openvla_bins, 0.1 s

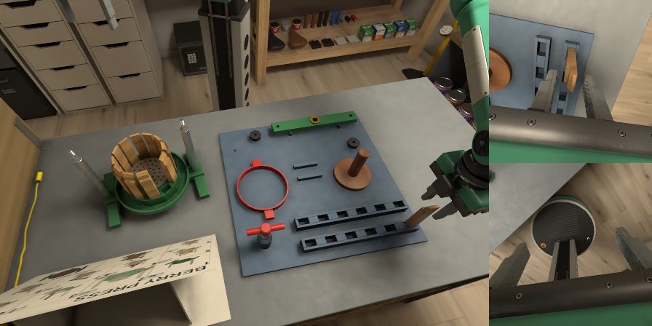R -370 -347 673, 2 56 83, -95 -24 18, 110. L 400 88 587, 1 56 83, 18 82 -55, 34. Base. Camera 684, -2 -56 -83

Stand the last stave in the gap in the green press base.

128 128 128 128 128 128 255 128 131 132 128 128 128 79 128 128 128
